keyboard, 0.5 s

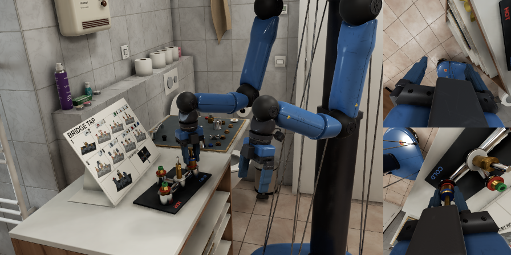R -40 579 1193, 0 100 0, -90 0 -43, 33. L 147 533 923, -18 98 -9, -44 0 90, 94. Base. Camera 1564, -2 36 93, 100 7 0

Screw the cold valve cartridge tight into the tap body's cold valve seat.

R> r1 s1 e60 x12
